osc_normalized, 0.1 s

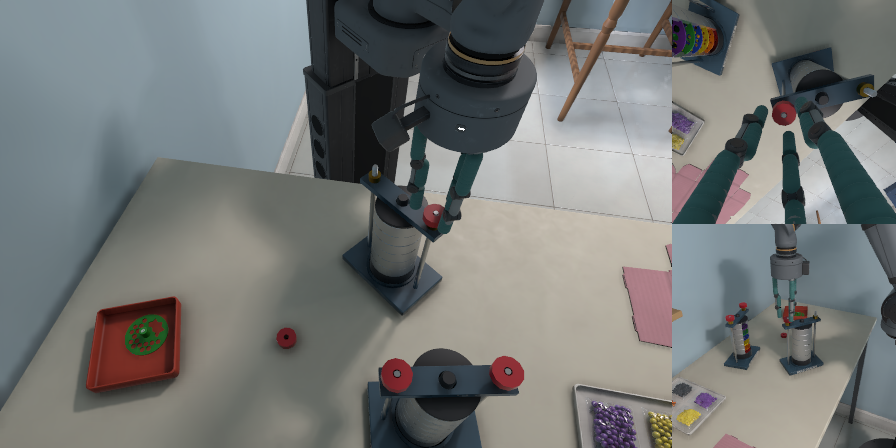R 454 -260 238, -1 0 -100, -80 -60 1, 41. Base. Camera 668 -539 657, -50 30 -81, 54 84 -2

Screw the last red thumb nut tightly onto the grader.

[-0.010, -0.045, 0.030, -0.002, -0.001, 0.130, 0.36, 0.000, 0.000, 0.000]
